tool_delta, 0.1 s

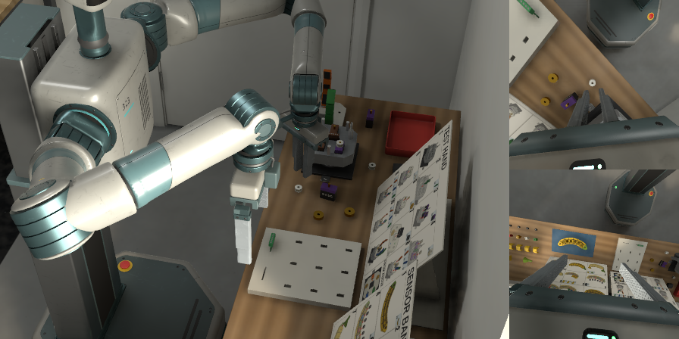R -13 1021 935, 0 100 0, 22 0 98, 128. L 112 1370 1463, 1 100 0, -65 0 76, 24. Base. Camera 1435, -1 68 73, 100 1 0

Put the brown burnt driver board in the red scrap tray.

R500500500500500500500 L454510459500500536500 B500500500
